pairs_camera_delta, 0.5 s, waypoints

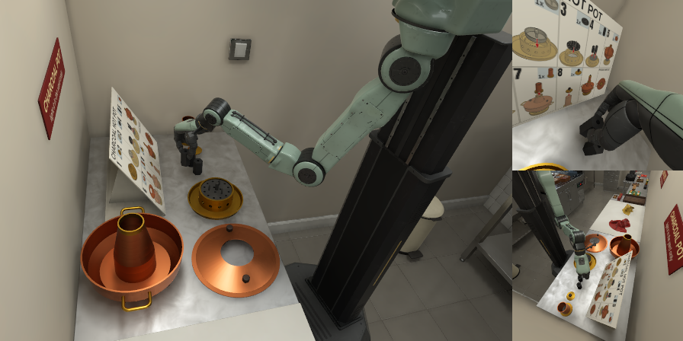R -259 -68 1323, -15 75 64, -73 -52 45, 13, tips 20 34 148, 21 79 150, 8 54 76, -13 51 67. Camera 942, 14 -76 -63

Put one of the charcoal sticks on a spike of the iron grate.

position x=+72 y=+28 z=-87 rotation rx=+2.9 ry=-18.1 rz=-15.5 grip=-13 thumb thumb_x=+1 thumb_y=+14 thumb_z=-4 index index_x=+2 index_y=-14 index_z=-4 middle middle_x=+0 middle_y=-1 middle_z=+0 ring ring_x=+0 ring_y=+0 ring_z=+0
